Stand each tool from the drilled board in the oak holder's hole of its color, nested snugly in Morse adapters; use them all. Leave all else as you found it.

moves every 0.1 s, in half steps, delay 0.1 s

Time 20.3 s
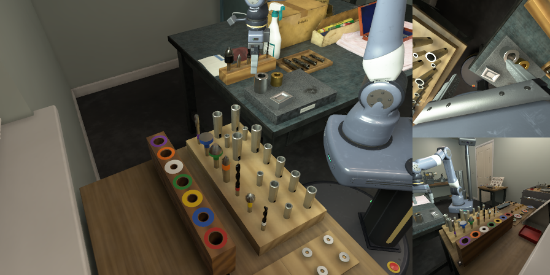C542 R534625481500600500515500599110e602534441

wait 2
B501501500
B502502500
B502503500
B503504500
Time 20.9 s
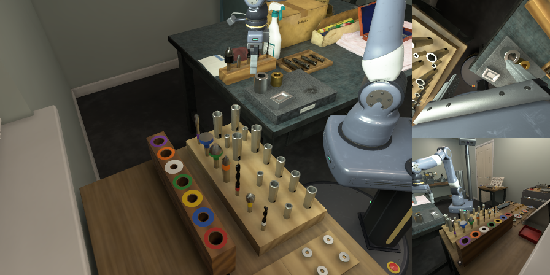C542 R534625481500600500515500599110e601534441

B504505500
R500500500 B505505500
B505506500
B505507499
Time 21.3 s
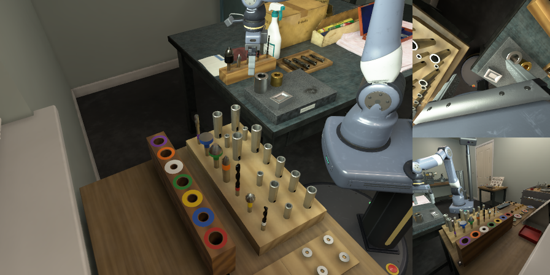C542 R531625479500600500515500599110e599534439

B506507499
B506507500
B506508500
B506509500
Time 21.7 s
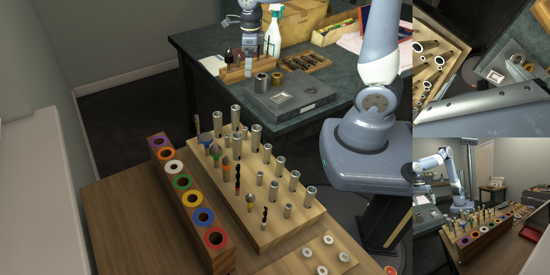C542 R529625476500600500515500599110e596534436

B507508500
B507508500
B506508500
B506508500
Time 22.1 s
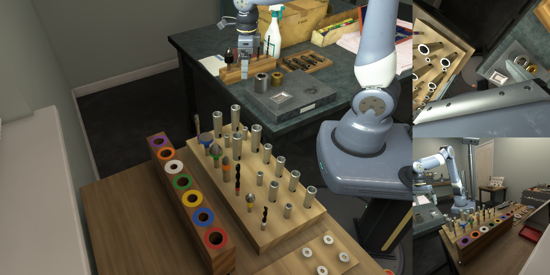C542 R525625473500600500515500599110e593534433

B506507499
B506507499
B505506500
B504505500
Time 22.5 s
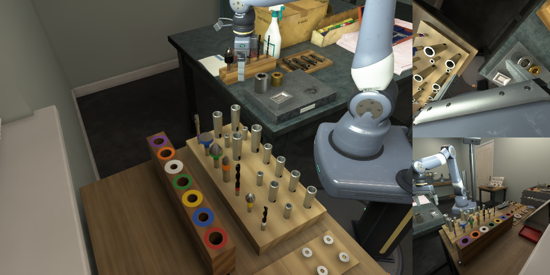C542 R522625470500600500515500599110e590534430

B504505500
B503504500
B502503500
B502502500
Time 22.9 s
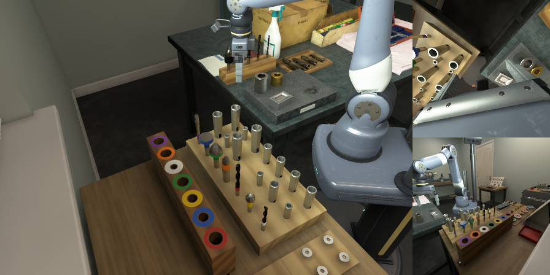C542 R520625469500600500515500599110e588534429

hold
hold
hold
hold
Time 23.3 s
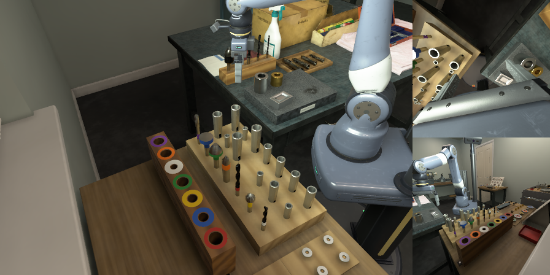C542 R520625468500600500515500599110e587534428

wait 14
R502502485500492500460
R502508466500484500460
R504516441500474500460
R505524421500466500460
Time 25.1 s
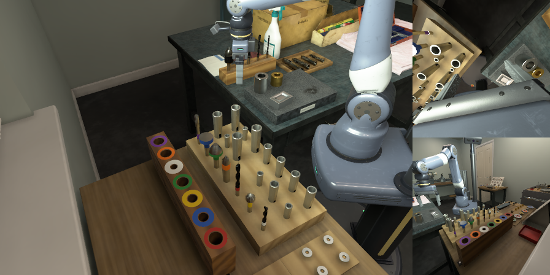C542 R520626465500600500510500600100e588534427

R506528409499462502460
R506530409499462502460
R506532412500462500460
R506534416500462500466
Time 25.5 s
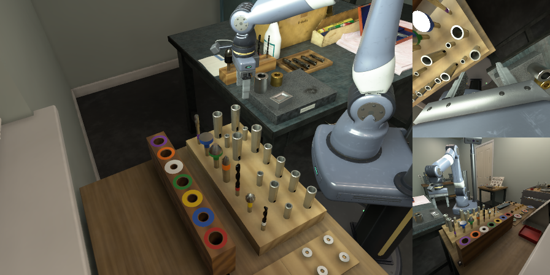C542 R521632446499600500483500598064e592533422

R503548436499464502500
R501560461499470502500
R502564482498482499500
R502558494
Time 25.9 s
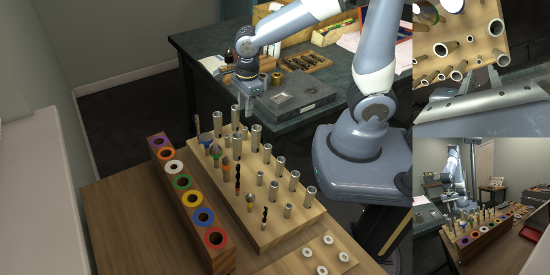C542 R522643432499600500457499590030e589533419

R500542500
R502526501
R502514501
hold
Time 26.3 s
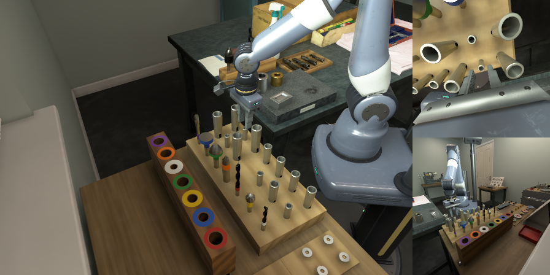C542 R522653431499600500455500589030e581535421

hold
hold
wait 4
R503514502
R505528503499498502500
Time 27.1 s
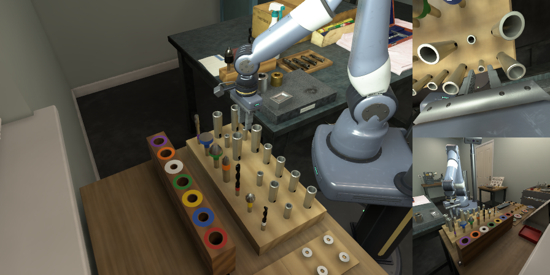C542 R522653431499600500455500589030e582535421

R505530503
R503522502
R502512501
hold
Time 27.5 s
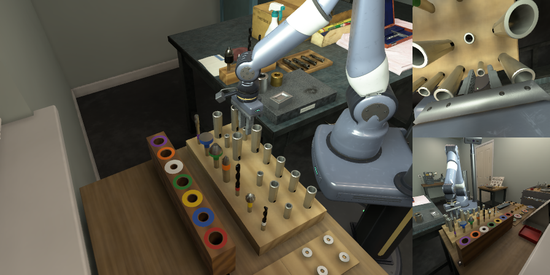C542 R522659432499600499454500589030e578536422

hold
R500500500500500500478
hold
hold
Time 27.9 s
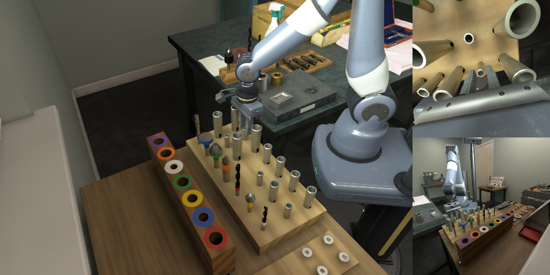C542 R522659432499600499454500589021e577536422

hold
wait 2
R502482501
R502460501
R503430499
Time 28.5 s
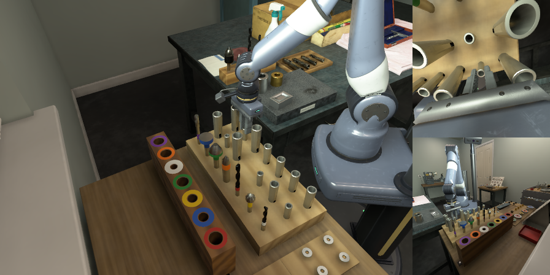C542 R522658432499600499454500589018e578536422

R502408497
R505400492
R509400486
R512406481
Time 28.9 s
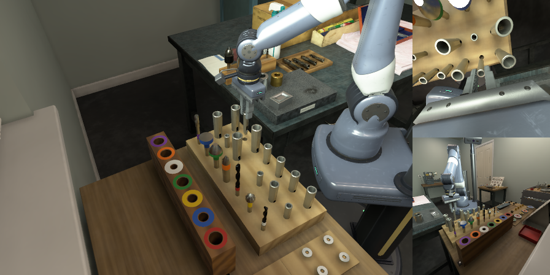C542 R523640431498600499454500589018e592532419

R513414475
R521438459
R533464440
R541488424
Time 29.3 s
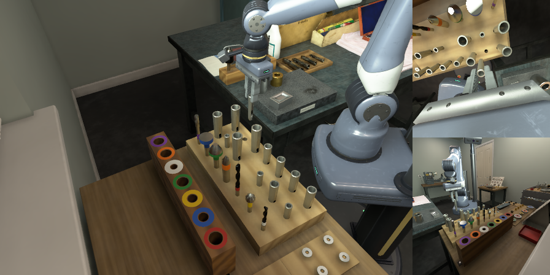C542 R526622424498600500454500589018e605531416

R541506420
R534524434
R525536452
R515534472
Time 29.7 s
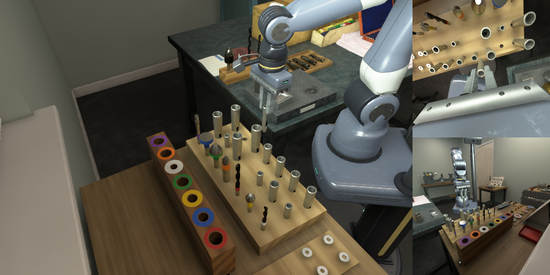C542 R534623408499600500454499589018e613531416

R507524485
R503514495
R501506498
R500502500
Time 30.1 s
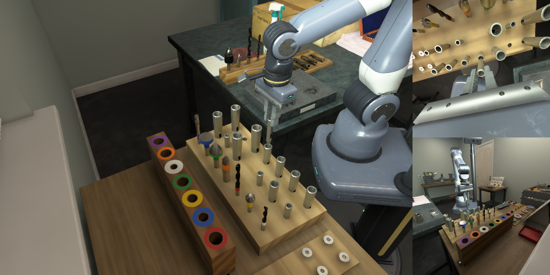C542 R536629404499600499454500589018e612531416

R499502502
hold
hold
hold
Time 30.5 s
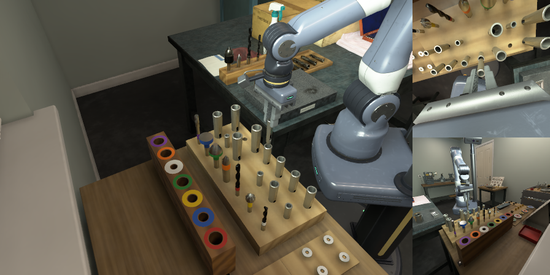C542 R536629404499600499454500589018e611531416

R502504501500502500500
R502510501
R501514503
R499520502
R500536500
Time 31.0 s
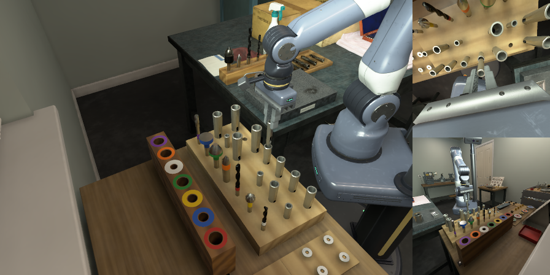C542 R536632404499600499455500589018e609531416

R500554500
R500570500
R500576500
R502554501
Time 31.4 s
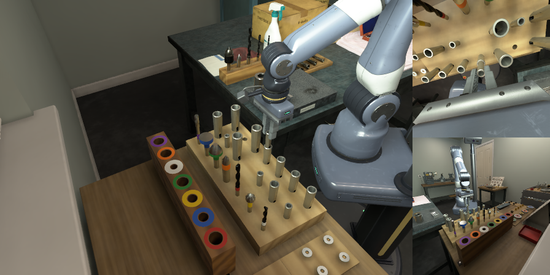C542 R536643404499600499455500589018e602531415

R502530501
R502510501
hold
hold
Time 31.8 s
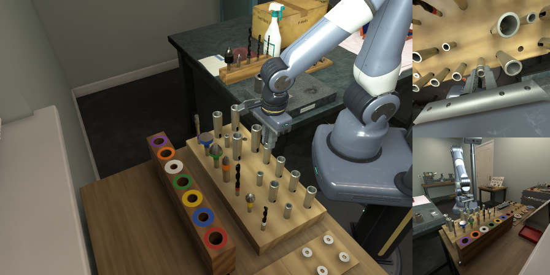C542 R536650404498600499455500589018e596532414

R501502503501500498507
R501500503501500498521
hold
R500498500
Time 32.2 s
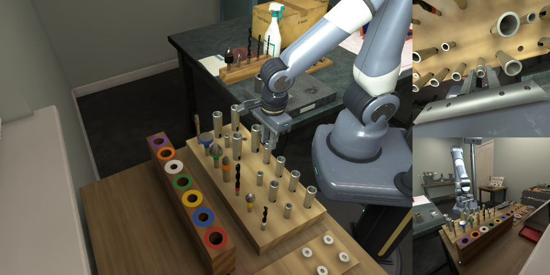C542 R536650404499600500455500589036e596532414

hold
R502500501
R502510501
R500522500
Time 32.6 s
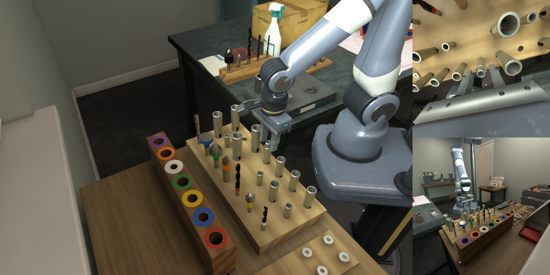C542 R536651404499600500455500589039e596532414

R500522500
R500516500
hold
R501502503
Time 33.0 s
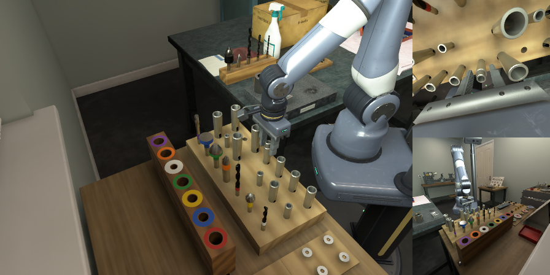C542 R536655404499600500455500589039e592532413

R501500503499500502474
hold
R502498501500500500500
hold
hold
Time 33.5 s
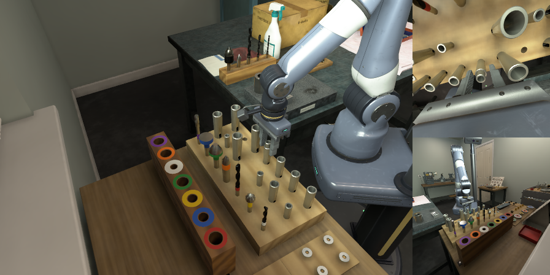C542 R536655404499600500455500589039e592532413

R500500500
hold
hold
hold
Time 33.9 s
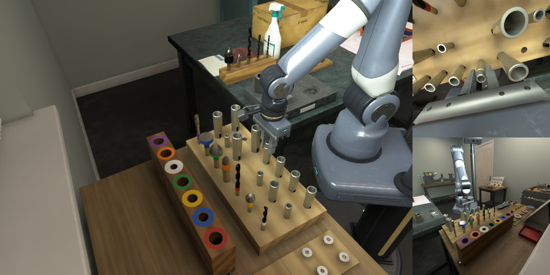C542 R536655404499600500455500589024e592532413

hold
R502480501
R502458501
R501428503
R498404503
R497394508
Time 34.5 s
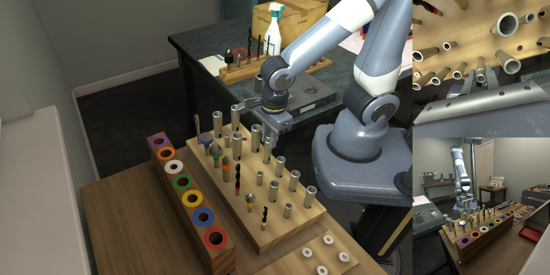C542 R536646404499600500455500589024e599531415

R494396513
R490400520
R487410525
R478438543
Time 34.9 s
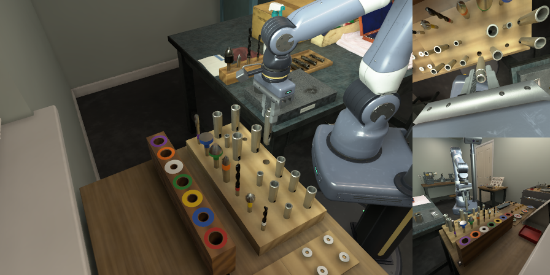C542 R535624406499600499455500589024e613531416

R467464567
R458484582
R455494590
R453498593
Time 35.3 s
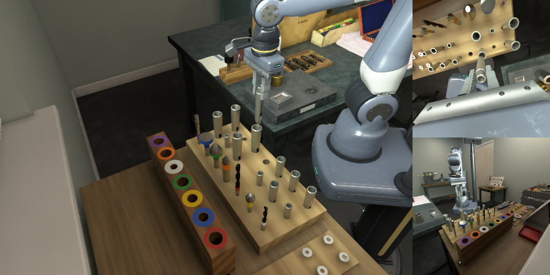C542 R527615422499600499455501589024e607531416

R453498593
R458500582
R466506569
R477510544
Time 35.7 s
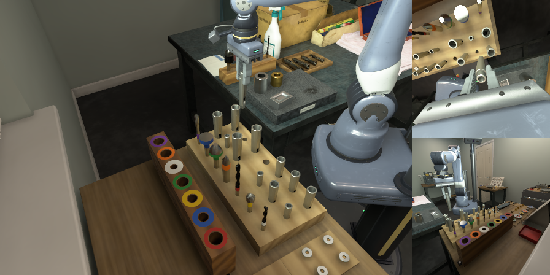C542 R518615440499600499455500589024e596532419

R486510526
R495508511
R501504503
hold
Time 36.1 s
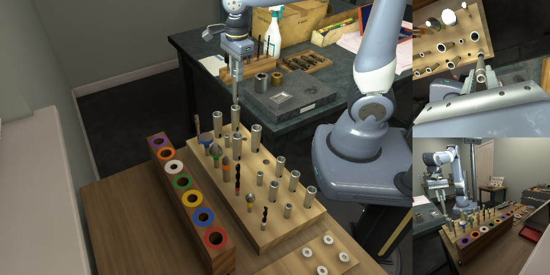C542 R515617446499600500455500589024e593532421

R500500500
hold
hold
hold
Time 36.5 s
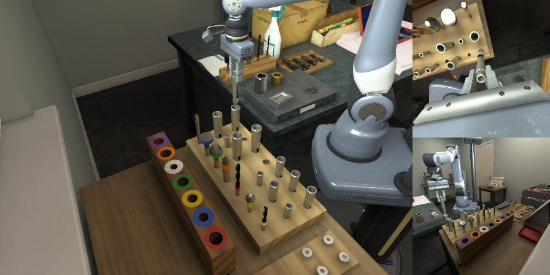C542 R515618446499600500455500589024e593532421

R503504499
R503510499
R500514500
R500516500
R502528501
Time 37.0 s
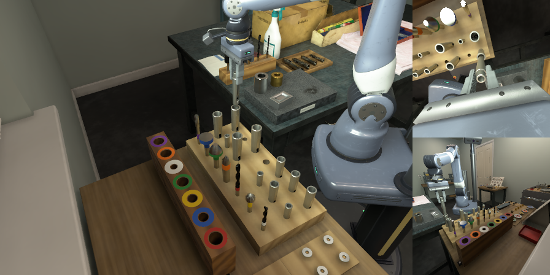C542 R515620445499600500455500589024e592532421

R502544501
R500560500
R500568500
R500568500
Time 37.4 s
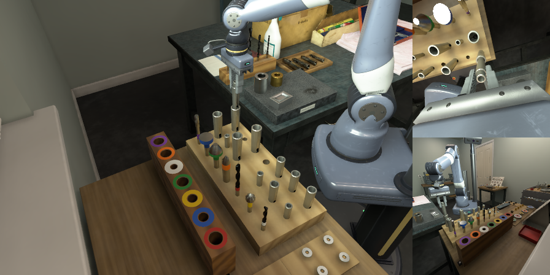C542 R515632445499600500455500589024e586534423

R500558500
R501542498
R503524499
R502508501
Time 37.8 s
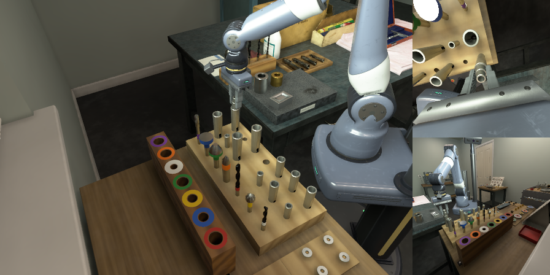C542 R515643445499600500455500589024e582535424

hold
hold
R502500501498500499507
R502500501498500499523
